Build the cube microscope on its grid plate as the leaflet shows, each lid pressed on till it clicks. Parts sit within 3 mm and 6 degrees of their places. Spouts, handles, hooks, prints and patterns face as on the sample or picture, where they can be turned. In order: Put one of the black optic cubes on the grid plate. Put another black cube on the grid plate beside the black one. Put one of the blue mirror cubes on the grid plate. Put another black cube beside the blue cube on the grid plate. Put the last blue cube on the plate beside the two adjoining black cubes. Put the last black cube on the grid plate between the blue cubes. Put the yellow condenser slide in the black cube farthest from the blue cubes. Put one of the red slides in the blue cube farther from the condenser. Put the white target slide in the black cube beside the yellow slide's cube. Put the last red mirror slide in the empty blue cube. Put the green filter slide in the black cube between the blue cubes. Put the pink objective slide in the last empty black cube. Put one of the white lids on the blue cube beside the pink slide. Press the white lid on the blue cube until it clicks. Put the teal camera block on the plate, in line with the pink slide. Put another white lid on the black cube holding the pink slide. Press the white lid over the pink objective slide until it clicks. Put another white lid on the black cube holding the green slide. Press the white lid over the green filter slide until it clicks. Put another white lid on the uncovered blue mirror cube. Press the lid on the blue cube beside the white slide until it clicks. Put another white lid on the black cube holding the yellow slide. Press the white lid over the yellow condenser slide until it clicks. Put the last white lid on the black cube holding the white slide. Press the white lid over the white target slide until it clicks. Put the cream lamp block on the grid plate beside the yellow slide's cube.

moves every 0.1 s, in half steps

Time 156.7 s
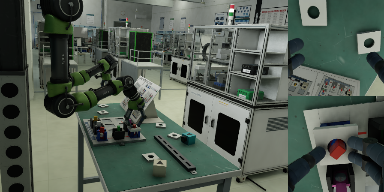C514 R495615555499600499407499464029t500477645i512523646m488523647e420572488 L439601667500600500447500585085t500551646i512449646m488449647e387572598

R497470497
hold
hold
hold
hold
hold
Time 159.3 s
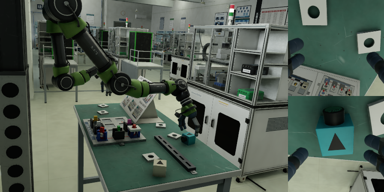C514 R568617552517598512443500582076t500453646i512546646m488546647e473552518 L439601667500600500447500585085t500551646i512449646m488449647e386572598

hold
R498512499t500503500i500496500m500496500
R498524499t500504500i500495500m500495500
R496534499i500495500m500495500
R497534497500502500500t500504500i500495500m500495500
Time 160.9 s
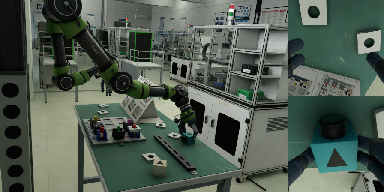C514 R568625552517598512443500582048t500467645i512532647m488532647e474551519 L439601667500600500447500585085t500551646i512449646m488449647e387572598

R490456504500494500500
R469438518500488500500t500518495i500483496m500483496
R444432533500480500500
R415444550500472500500
R397460564500466500500
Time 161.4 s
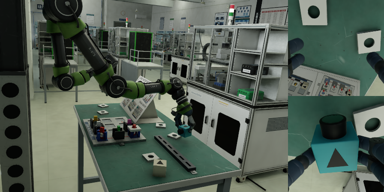C514 R561615556516598513435500576046t500468645i512532646m488532647e466557517 L439601667500600500447500585085t500551646i512449646m488449647e386572598

R385478572500460500500
R381490577500454500500
R381496577502452501500
R382498574502450501500
R386498571502450501500
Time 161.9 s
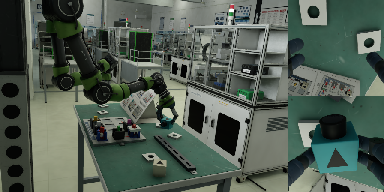C514 R537612572512598517415500553046t500468645i512532646m488532647e451564515 L439601667500600500447500585085t500551646i512449646m488449647e387572598

R388498569500450500500
R391498568500450500500
R393498569500450500500
R391498568501450503500
R390496570502450501500
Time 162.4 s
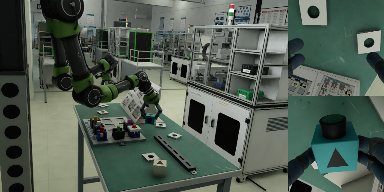C514 R515612586505598520402501521046t500468645i512532646m488532647e440568513 L439601667500600500447500585085t500551646i512449646m488449647e387572598

R388498569502450501500
R387498573502450501500
R382498574500450500500
R381498577500452500500
R381498577500456500500
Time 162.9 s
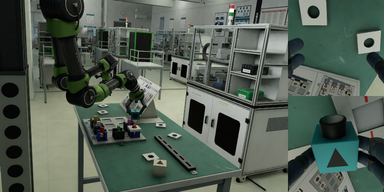C514 R492612602498598520401501486046t500468645i512532646m488532647e434569513 L439601667500600500447500585085t500551646i512449646m488449647e387572598

R384500574501462503500
R399508565501468503500
R417520551501476503500
R444532532502484501500
R470536516
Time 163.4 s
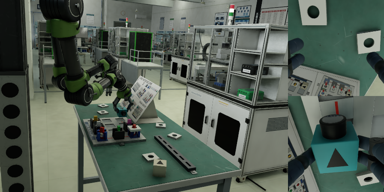C514 R473615614493598519406500465046t500468645i512532646m488532647e431568516 L439601668500600500447500585085t500551646i512449646m488449647e387572598

R487526506
R496514500500498500500
hold
hold
hold
R499502497499500502500
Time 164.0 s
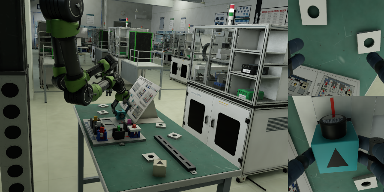C514 R471619615492598519407500463046t500468645i512532646m488532647e431568516 L439601668500600500447500585085t500551646i512449646m488449647e387572598

R499508497499500504500
R499510497
R499510497
R499510497
R499512497
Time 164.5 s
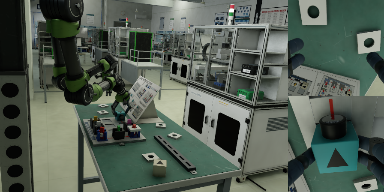C514 R471621615491598518407498463046t500468645i512532646m488532647e431568517 L439601668500600500447500585085t500551646i512449646m488449647e387572598

R499510497
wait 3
Rt500513497i500487497m500487497
Rt500504499i500496499m500496499
Rt500499500i500501500m500501500
Rt500498500i500502500m500502500
Rt500497500i500503500m500503500
R499494497t500496500i500504500m500504500
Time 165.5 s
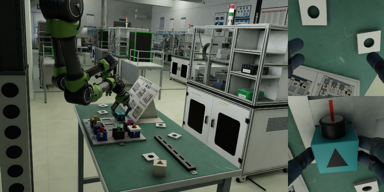C514 R471623615491598518407498463051t500465645i512534646m488534647e431568517 L439601667500600500447500585085t500551646i512449646m488449647e387572598

R500476496t500488500i500512500m500512500
R505458493t500484500i500515500m500516500
R530448480496506499500m500513500
R560450464494512498500t500493500i500507500
R591466446490520498500
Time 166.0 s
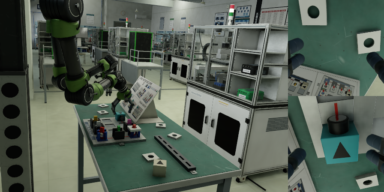C514 R475616613492598517406498465083t500449645i512549647m488550647e432568517 L439601667500600500447500585085t500551646i512449646m488449647e387572598

R612482435488526497500
R626492438486530497500
R636496451486534497500
R641498470484534496500
R644498489486532497500
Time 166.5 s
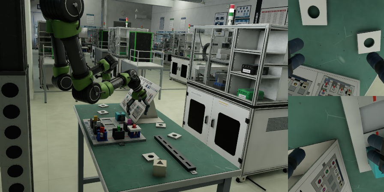C514 R500614603496599510401497486084t500449645i512550647m488550647e440565521 L439601667500600500447500585085t500551646i512449646m488449647e387572598

R646502502486528497500
R644506510488526497500
R632518514490522498500
R614530511493518497500
R581542509494512498500
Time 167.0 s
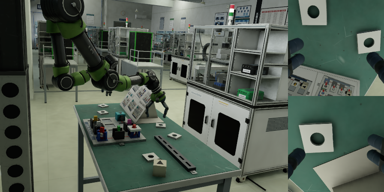C514 R529617605498600502400498503084t500449645i512550647m488550647e459551537 L439601668500600500447500585085t500551646i512449646m488449647e387572598

R550548505496508499500
R523536501
R507520499501502498500
hold
hold
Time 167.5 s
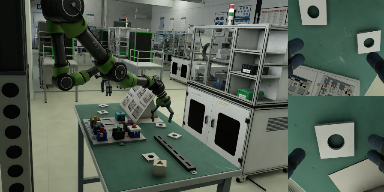C514 R535623605498600500400498507084t500449645i512550647m488550647e465544542 L439601668500600500447500585085t500551646i512449646m488449647e386572598

hold
hold
hold
R499510497t500506500i500495500m500495500
R499522497
R499530497t500506500i500495500
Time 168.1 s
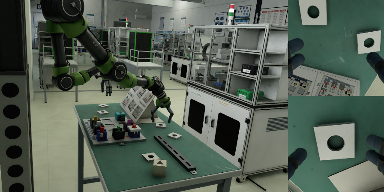C514 R535625605499600500400499507077t500453645i512547647m488547647e465543543 L439601667500600500447500585085t500551646i512449646m488449647e387572598

R499532497t500506500i500495500m500495500
R499528497t500506500i500495500m500495500
R497522497t500505500i500495500m500495500
Rt500505500i500495500m500495500
Rt500505500i500495500m500495500
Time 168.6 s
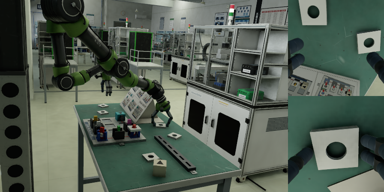C514 R535631606499600500400499507063t500460645i512540647m488541647e468539546 L439601668500600500447500585085t500551646i512449646m488449647e387572598

Rt500505500i500495500m500495500
Rt500505500i500495500m500495500
Rt500500501i500499500m500495500
Rt500502500i500498500m500498500
Rt500507499i500495499m500496499
R499496497t500511498i500493499m500494499
R499478497t500511498i500492499m500493499
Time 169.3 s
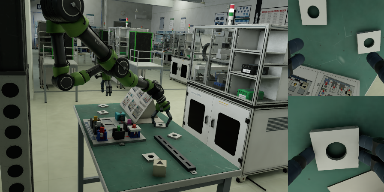C514 R535631606499600500400499507055t500464645i512536647m488537647e468539546 L439601667500600500447500585085t500551646i512449646m488449647e387572598

R495454496500496500500t500511498i500492499m500492499
R484428487500492500500
R468412477500486500500i500491499
R444406462500482500500
R421408449499476502500
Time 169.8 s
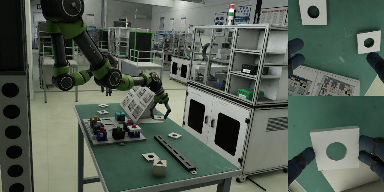C514 R530616602499600500400499500055t500464645i512536647m488537647e460551537 L439601667500600500447500585085t500551646i512449646m488449647e387572598

R400422436499470502500
R387436427499468502500
R379454421500466500500
R376468418500466500500
R374482417499468502500
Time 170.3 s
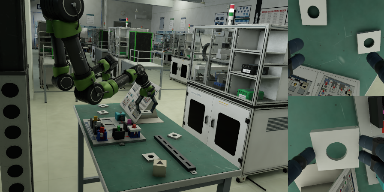C514 R507605588499600500403499477055t500464645i512536647m488537647e442566518 L439601667500600500447500585085t500551646i512449646m488449647e387572598

R377490419499472502500
R388504429499476502500
R407520441499482502500
R436532460499488502500
R465538475
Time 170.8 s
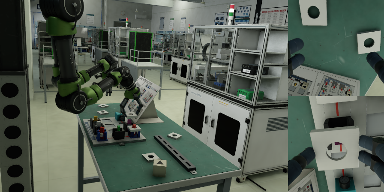C514 R488608576499600500407499464055t500464645i512536647m488537647e428572500 L439601667500600500447500585085t500551646i512449646m488449647e387572598

R485532490
hold
hold
hold
hold
R499504497498498499500
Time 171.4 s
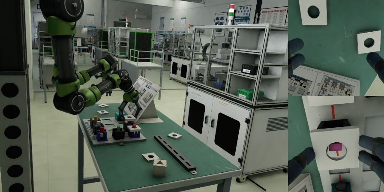C514 R487611575498600500407498463055t500464645i512536647m488537647e426572497 L439601667500600500447500585085t500551646i512449646m488449647e387572598

R501512498
R500520500
R500524500
R499524497
R499520497
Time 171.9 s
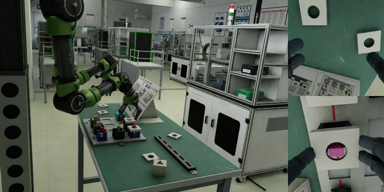C514 R487615576498600499407498463055t500464645i512536647m488537647e426572497 L439601667500600500447500585085t500551646i512449646m488449647e387572598

R499518497
R499516497
hold
hold
R498502499
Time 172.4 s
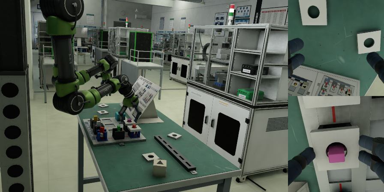C514 R487618575498600499407498463055t500464645i512536647m488537647e426572497 L439601667500600500447500585085t500551646i512449646m488449647e387572598

hold
hold
hold
R499498497t500507499i500494499m500494499
Rt500502500i500498500m500498500
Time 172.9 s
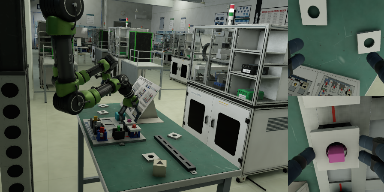C514 R487618575498600499407498463055t500464645i512537647m488537647e426572497 L439601667500600500447500585085t500551646i512449646m488449647e387572598

Rt500499500i500501500m500501500
Rt500498500i500502500m500502500
R498494499t500497500i500503500m500504500
R498490499t500497500i500504500
R499480497i500503500m500502500
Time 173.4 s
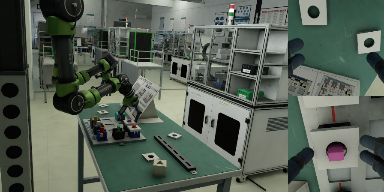C514 R487617575498600499407498463063t500461645i512540647m488540647e426572497 L439601667500600500447500585085t500551646i512449646m488449647e387572598

R499476497t500497500i500501500
R499478497
hold
hold
hold
hold
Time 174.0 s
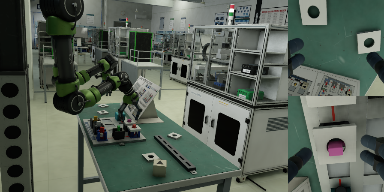C514 R487614575498600499407498463065t500458645i512541647m488541647e426572497 L439601667500600500447500585085t500551646i512449646m488449647e387572598

Rt500508500i500494500m500493500
Rt500507500m500494500
Rt500507500i500494500m500494500
Rt500506500i500495500m500495500
Rt500506500i500495500m500495500
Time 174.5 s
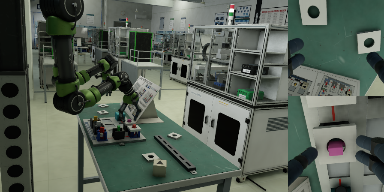C514 R487614575498600499407498463049t500467645i512534647m488533647e426572497 L439601667500600500447500585085t500551646i512449646m488449647e387572598

Rt500506500i500495500m500495500
Rt500506500i500495500m500495500
Rt500506500i500495500m500495500
Ri500495500m500495500
Ri500495500m500495500
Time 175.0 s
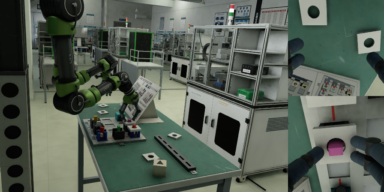C514 R487614575498600499407498463034t500475645i512527647m488526647e426572497 L439601667500600500447500585085t500551646i512449646m488449647e387572598

Ri500495500m500496500
hold
Ri500498500
hold
R499504497503498499500
R499512497
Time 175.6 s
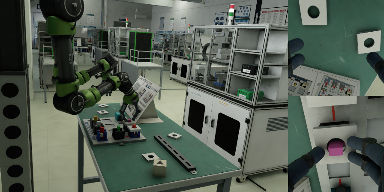C514 R487614575499600499407498462030t500476645i512523647m488523647e426572497 L439601667500600500447500585085t500551646i512449646m488449647e387572598

R499520497503500499500
R499522497
R499528497t500500501
R499534497t500499501m500499500
R499536497t500499502
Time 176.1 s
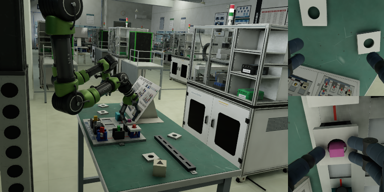C514 R487615576500600501407500462030t500477645i512524646m488524646e426572497 L438600667500600500447500585085t500551646i512449646m488449647e387572598

R497536497t500499501
R497528497
R497516497
R497500497
R497480497
R497472497
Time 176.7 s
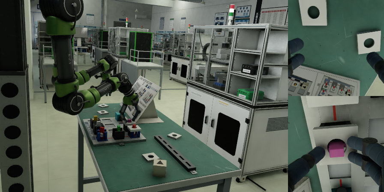C514 R487615575499600500407499462030t500476645i512523647m488523646e426572497 L439601667500600500447500585085t500551646i512449646m488449647e387572598

R497472497
hold
hold
hold
hold
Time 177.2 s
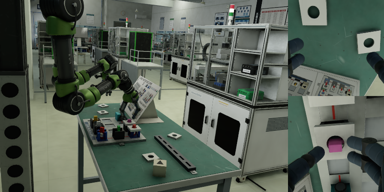C514 R487612575499600500407499462030t500476646i512523647m488523646e426572497 L439601667500600500447500585085t500551646i512449646m488449647e387572598

R512486498500504500500t500496500i500504500m500504500
R526476495500510500500t500488500i500512500m500513500
R552474493500520500500t500480500i500520500m500520500
R580482489500530500500t500477500i500524500m500524500
R609490486500544500500
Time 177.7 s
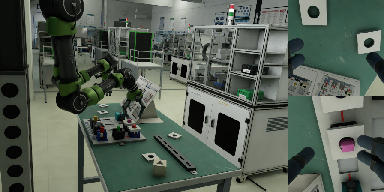C514 R494608575499600500404499471065t500458646i512540647m488540647e429571501 L439601667500600500447500585085t500551646i512449646m488449647e387572598

R630496483500556500500t500491499
R645498483500566500500
R650498480500574500500
R655500480498578499500
R653506479498578499500
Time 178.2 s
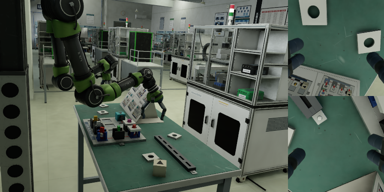C514 R523608572498600501401498516084t500449645i512550647m488550647e446566514 L439601667500600500447500585085t500551646i512449646m488449647e387572598

R646518481499574497500
R635532481499566497500
R610548484499554497500
R582558488499542497500
R549562491501528498500
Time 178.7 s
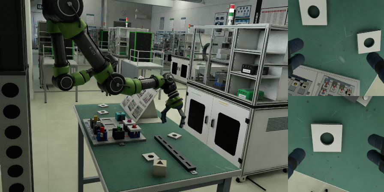C514 R549616569498600501418498557084t500449645i512550647m488550647e467553525 L439601667500600500447500585085t500551646i512449646m488449647e387572598

R524556494501518498500
R509538495
R501520496
hold
hold
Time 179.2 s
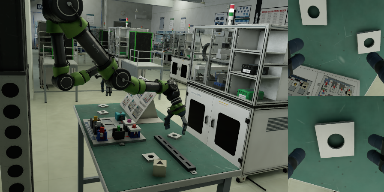C514 R552623568499600501423498563084t500449645i512550647m488550647e471549527 L439601667500600500447500585085t500551646i512449646m488449647e386572598

hold
hold
R496510499500502500500t500506500i500495500m500495500
R497522497
R499532497m500495500
R499534497t500505500i500495500m500495500
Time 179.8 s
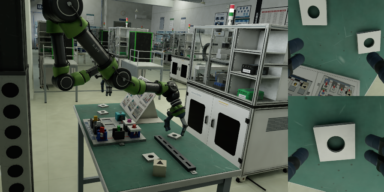C514 R552626568499600501423499564075t500454645i512546647m488546647e472548528 L439601667500600500447500585085t500551646i512449646m488449647e387572598

R499530497t500505500i500495500m500495500
R496522499t500505500i500495500m500495500
R496512499t500505500i500495500m500495500
Rt500505500i500495500m500495500
Rt500505500i500495500m500495500
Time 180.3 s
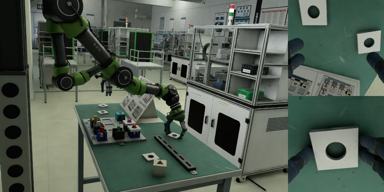C514 R552631568499600501423498564061t500461645i512539647m488539647e473547529 L439601667500600500447500585085t500551646i512449646m488449647e387572598

Rt500505500i500495500m500495500
Rt500500501i500495500m500495500
Rt500502500i500498500m500498500
Rt500507499i500496499m500496499
Rt500512498i500494499m500494499
Ri500493499m500493499
R499498497t500511498i500492499m500492499
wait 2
R499496497m500491499 L499496497
R499486497e505482504 L499486497e502488501
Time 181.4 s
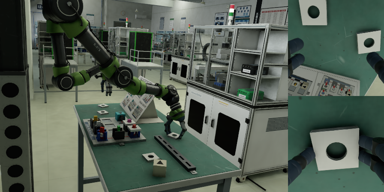C514 R552631568499600501423498564055t500464645i512536647m488536647e473547529 L439601667500600500447500585085t500551646i512449646m488449647e387572598

R499472497e505466504 L499472497e502472501
R499456497e505450504 L498456499e502456501
R497442497e502446501 L498442499e503448503
R496430499e500446500 L496432499e505444504
R496430499e500444500 L499432497e505444504
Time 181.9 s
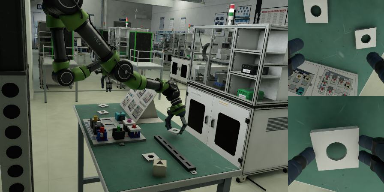C514 R552622568499600501423499564055t500464645i512536647m488536647e473539529 L439592667500600500447500585085t500551646i512449646m488449647e387564598

R498434499e502442501 L499436497e503444503
R499440497e504440501 L499440497e503444503
R499442497e506440502 L499442497e503444503
R499442497e506440502 L499444497e502444501
R497444497e505440504 L499444497e502444501
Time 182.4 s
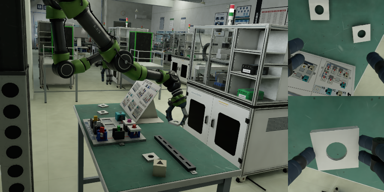C514 R552610568499600501423498564055t500464645i512536647m488536647e473528529 L439580667500600500447500585085t500551646i512449646m488449647e387553598

R497442497e505438504 L499444497e502444501
R497444497e505438504 L498444499e502442501
R499440497e505438504 L498442499e503442503
R499442497e505438504 L498442499e503444503
R498446499e507436505 L499448497e502444501
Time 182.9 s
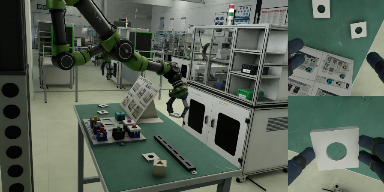C514 R552598568499600501423499564055t500464645i512536647m488536647e473517529 L439568667500600500447500585085t500551646i512449646m488449647e387541598

R496460499e510436508 L499460497e498448499
R496474499 L497476497
hold
hold
R499496497
hold
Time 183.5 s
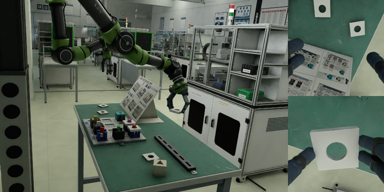C514 R552594568499600501423498564055t500464645i512536647m488536647e473509529 L439564667500600500447500585085t500551646i512449646m488449647e386535598

hold
R481498493500502500500
R460498486500504500500
R431498479500508500500
R407498474500512500500
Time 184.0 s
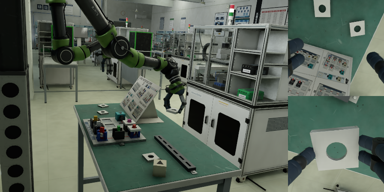C514 R545594566499600501425499566055t500464645i512536647m488536647e468514526 L439564667500600500447500585085t500551646i512449646m488449647e386535598

R388498468500516500500
R376498465500520500500
R370498463500522500500
R367498462499526502500
R367498462499528502500 L501498498
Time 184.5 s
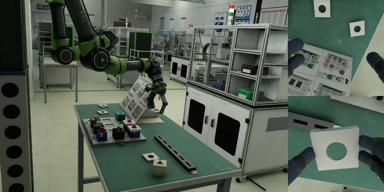C514 R520593560500600501435499576055t500464645i512536647m488536647e448528515 L439563667500600500447500585085t500551646i512449646m488449647e386535598

R367498462499528502500
R367500462499528502500
R367504462500528500500
R369512462500526500500
R370522463499526502500
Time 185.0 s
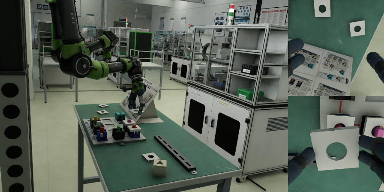C514 R494594552500600501451499587055t500464645i512536647m488536647e431534502 L439563667500600500447500585085t500551646i512449646m488449647e387535598

R380538465499524502500
R392552468501520503500
R419564476499516502500
R444570484501512503500
R470562490500508500500
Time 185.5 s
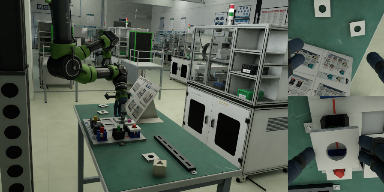C514 R476606547499600501463499593055t500464645i512536647m488536647e423535492 L439563667500600500447500585085t500551646i512449646m488449647e387535598

R487550495
R494530498
hold
hold
hold
R499500497
